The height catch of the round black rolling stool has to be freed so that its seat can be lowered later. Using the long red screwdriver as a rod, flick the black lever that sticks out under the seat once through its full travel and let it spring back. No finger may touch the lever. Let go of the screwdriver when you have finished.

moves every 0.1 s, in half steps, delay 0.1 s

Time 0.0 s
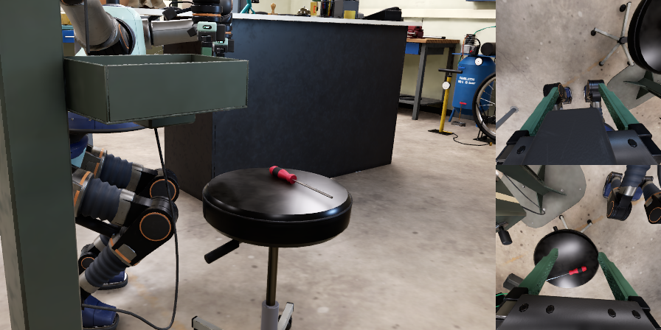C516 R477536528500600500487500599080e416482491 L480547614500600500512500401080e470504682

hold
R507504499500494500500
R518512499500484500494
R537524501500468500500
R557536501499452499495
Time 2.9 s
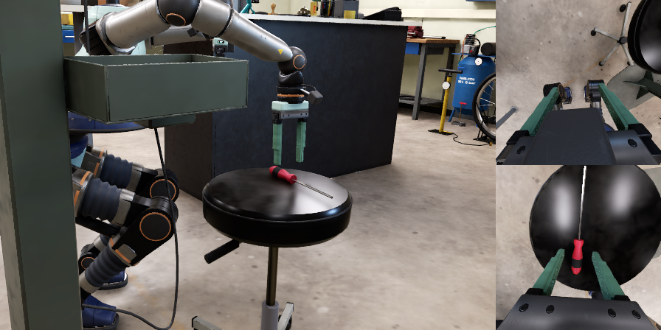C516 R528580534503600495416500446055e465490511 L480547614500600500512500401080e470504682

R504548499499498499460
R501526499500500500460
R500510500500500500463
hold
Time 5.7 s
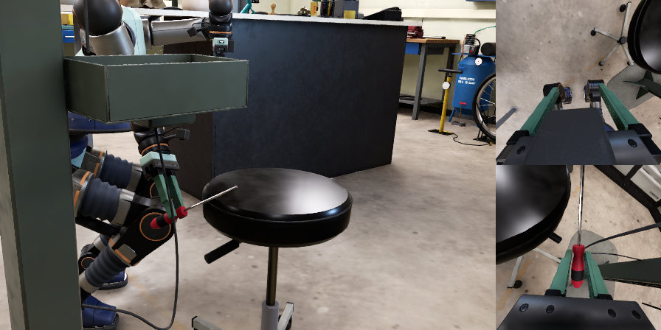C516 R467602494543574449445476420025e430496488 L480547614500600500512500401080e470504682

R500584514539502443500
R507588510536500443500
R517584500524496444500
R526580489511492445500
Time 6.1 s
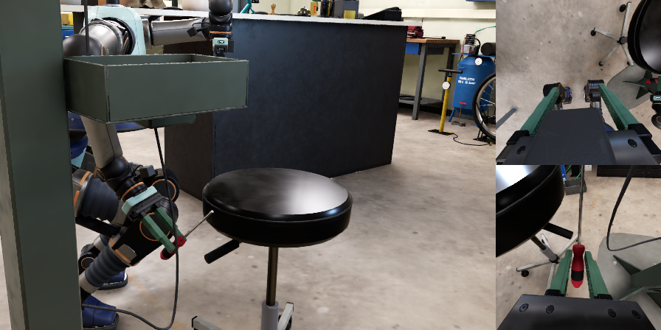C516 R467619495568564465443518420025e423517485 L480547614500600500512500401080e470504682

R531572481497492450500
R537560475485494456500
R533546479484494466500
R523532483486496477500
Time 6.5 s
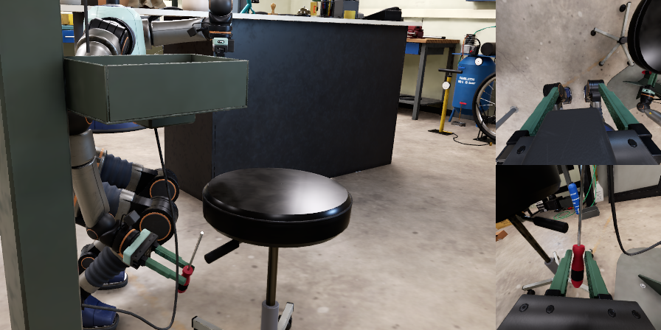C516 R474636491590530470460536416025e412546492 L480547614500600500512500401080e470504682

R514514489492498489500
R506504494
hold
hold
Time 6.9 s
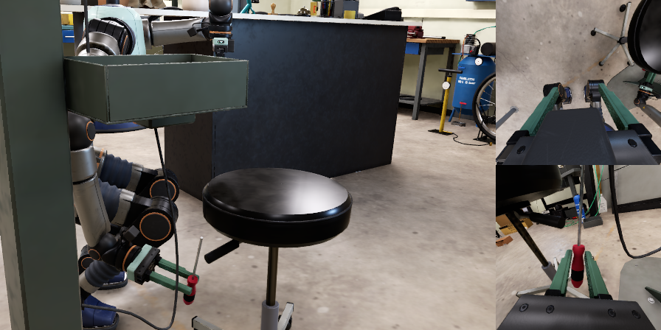C516 R476639489593522470464535414025e411556498 L480547614500600500512500401080e470504682

R513500502
R528500506
R546498511
R556494515
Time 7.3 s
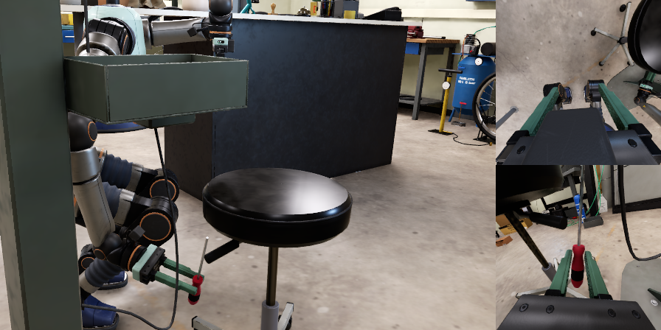C516 R480640490593522470464535414025e412557498 L480547614500600500512500401080e470504682

R539480515
R517466514
R500456508
R496454504499500499500
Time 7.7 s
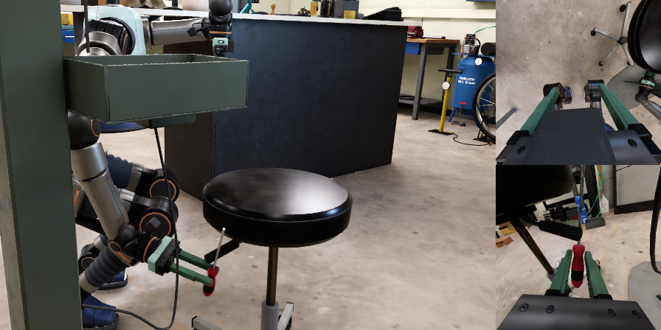C516 R487635493593523470463535414025e414555497 L480547614500600500512500401080e470504682

R497456503
R501456499
R506456497
R507460499
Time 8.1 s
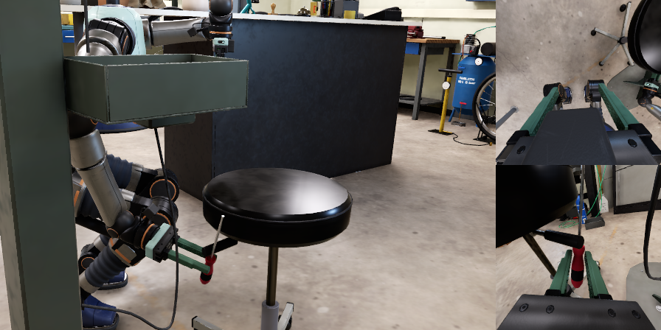C516 R486628494592525470462535414025e415547492 L480547614500600500512500401080e470504682

R508466500
hold
R508472500
hold
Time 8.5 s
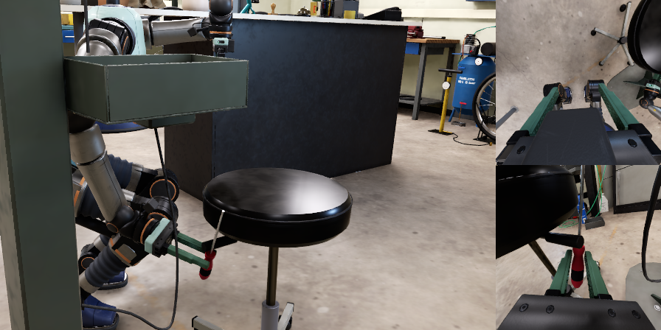C516 R485626494592526470462535414025e415544491 L480547614500600500512500401080e470504682

hold
R510474499
R509470497
R509470497
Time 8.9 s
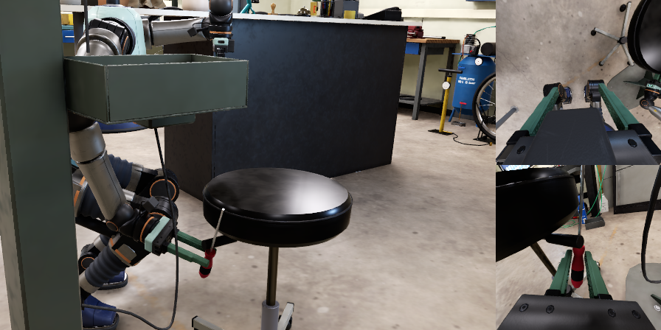C516 R485624494592526470462535414025e415543490 L480547614500600500512500401080e470504682

hold
hold
hold
hold
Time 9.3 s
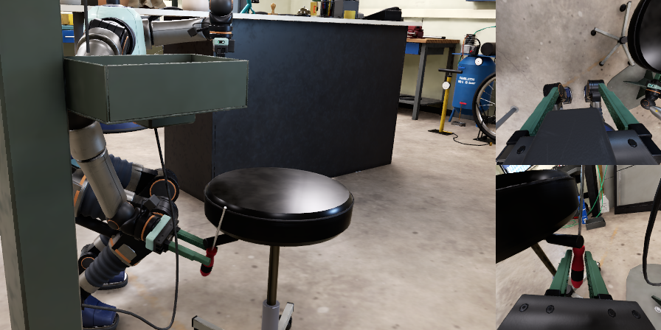C516 R486624494592526471463535414025e415542490 L480547614500600500512501401080e470504682

hold
hold
R503494497
R507514496
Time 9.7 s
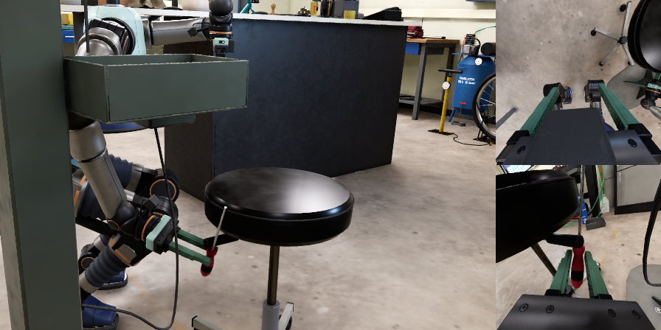C516 R486624494592525471463535414025e416542490 L480547614500600500512500401080e470504682

R509542497
R506558494
R482552490
R451538486500502503500
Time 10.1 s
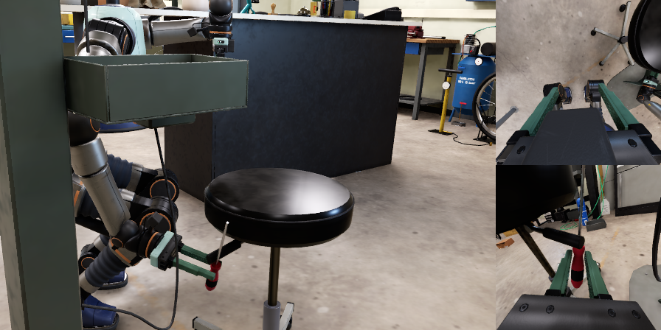C516 R489633492593520470464535413025e414552495 L480547614500600500512500401080e470504682

R431520495505502511500
R428500497511504517500
R440474507514506529500
R453452520516506537500
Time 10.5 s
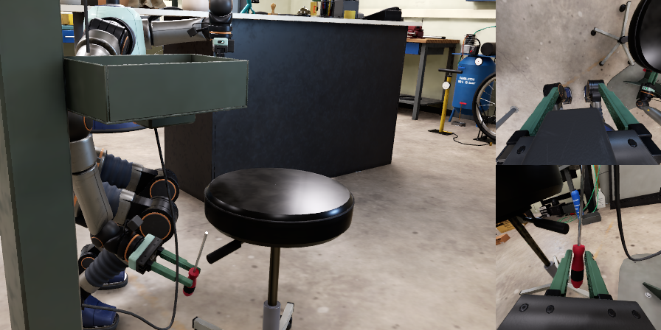C516 R475635491590531469459536416025e411550494 L480547614500600500512500401080e470504682

R463434525511506545500
R469422519499508554500
R476412509486506558500
R487408498471502559500
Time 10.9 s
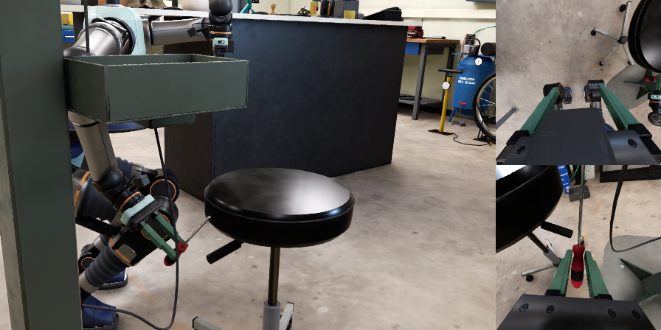C516 R467620495571562466443521420025e420523485 L480547614500600500512500401080e470504682

R499410490461498560500
R505412485457494562500
R505412482459492562500
R506414480464492566500
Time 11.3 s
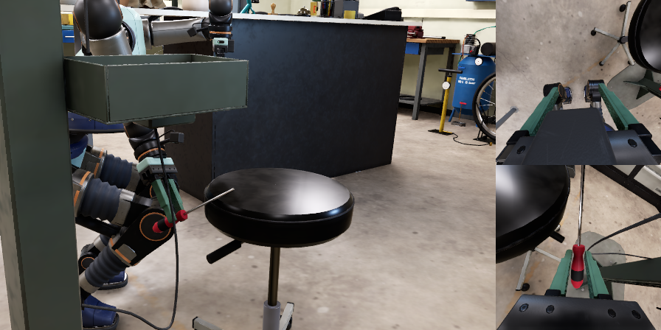C516 R467600493541575447447472420025e430498488 L480547614500600500512500401080e470504682

R514418489472494563500e522446526
R531424503484496555500e524464522
R553438524499502540500e528482517
R574464545515512516500e532504510
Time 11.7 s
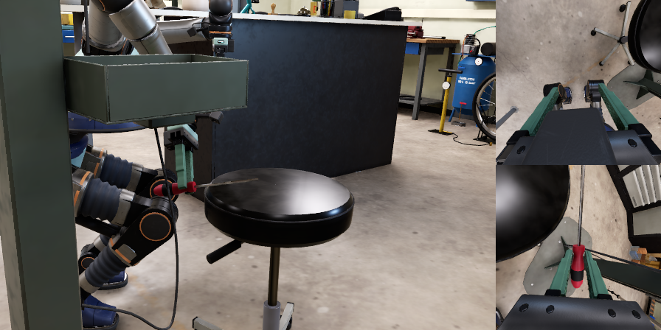C516 R473583493511576435470441425025e436485493 L480546614500600500512500401080e470504682

R588488559527520496500e537516509
R594500565533524485500e539510515
R596502568534528481500e542506521
R596502568534532481500
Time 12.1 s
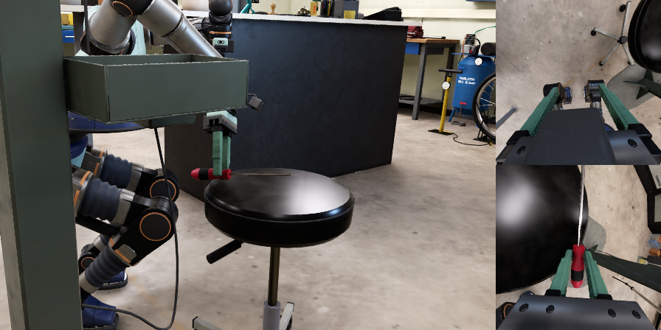C516 R491580506503587451457457421025e444486496 L480547614500600500512500401080e470504682

R596504568534536481500
R596504568534538484500
R596504568536538488500
R594502565533538491500
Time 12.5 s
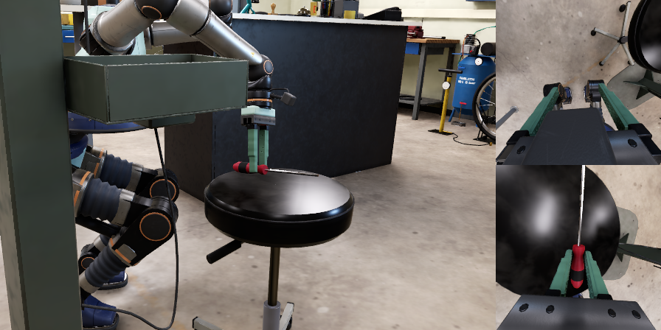C516 R512581521504596474432483428024e455488503 L480547614500600500512500401080e470504682

R584508558528536492500
R563522545523528495500
R538534525514518497500
R517534509506508497500
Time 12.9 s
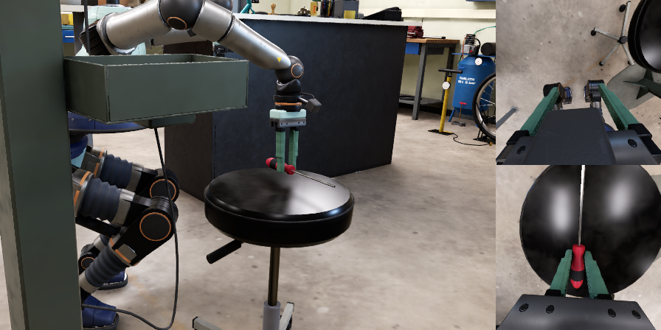C516 R528585533503600493417498444024e466492511 L480547614500600500512500401080e470504682

R504528501501502499500
hold
hold
hold
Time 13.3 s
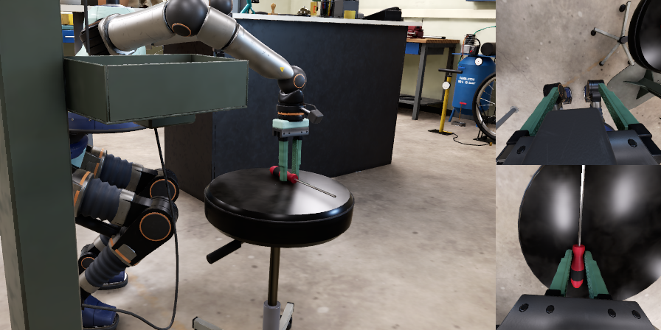C516 R529589534503600494416500446024e469496513 L480547614500600500512500401080e470504682

R500502500500500500521
hold
R500500500
hold
hold
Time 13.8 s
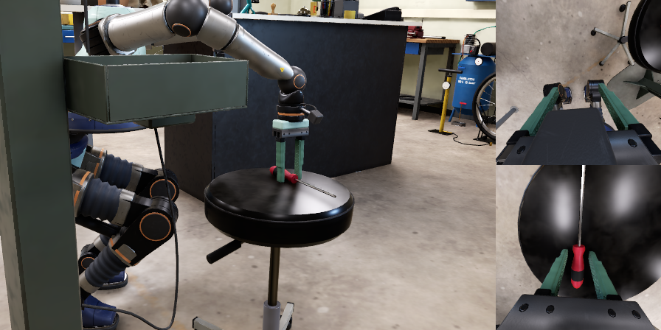C516 R529589534503600494416500446045e469496513 L480547614500600500512500401080e470504682

hold
R500496500500500500534
R500484500
R500466500
R499440501
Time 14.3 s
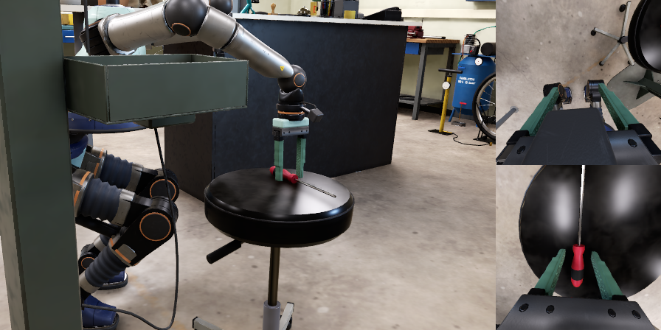C516 R529588534503600494416500446056e468495513 L480547614500600500512500401080e470504682

R497422503
R499414504
R499422504
R499446501
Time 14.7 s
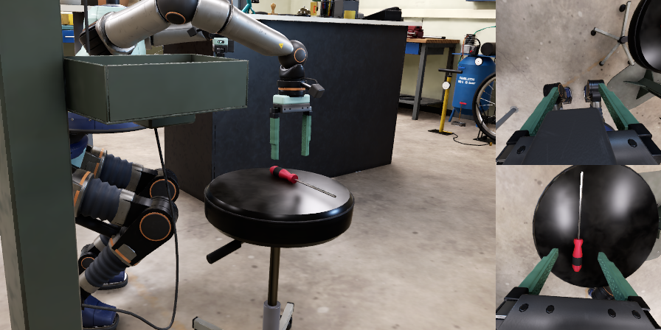C516 R529573534504600494416500446079e464489511 L480547614500600500512500401080e470504682

R500470500
hold
hold
hold
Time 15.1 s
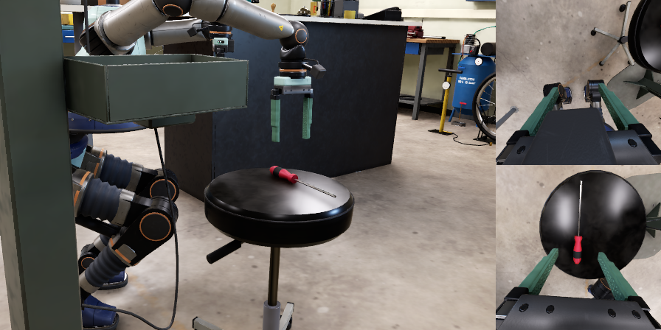C516 R529564534504600494416500446079e463486511 L480547614500600500512500401080e470504682

R500500500
hold
hold
hold
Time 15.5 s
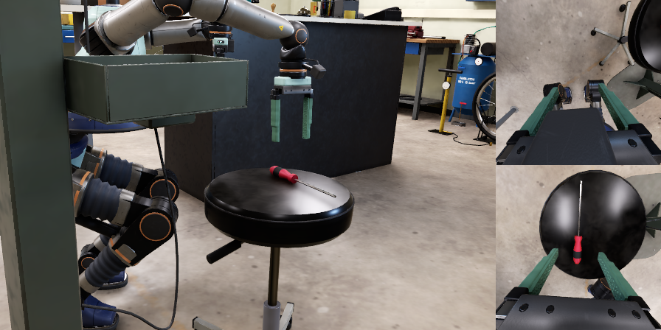C516 R529564534503600494416500446079e463486511 L480547614500600500512500401080e470504682

hold
hold
hold
hold
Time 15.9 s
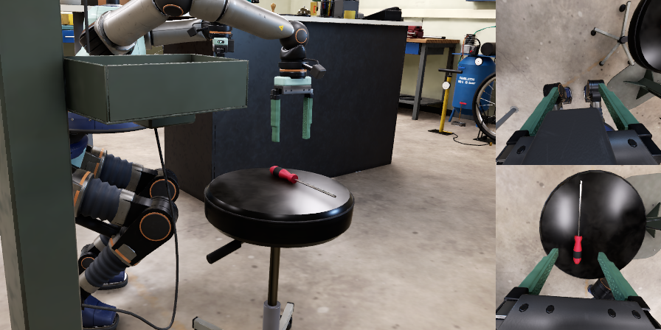C516 R529564534503600494416500446079e463486511 L480547614500600500512500401080e470504682

done
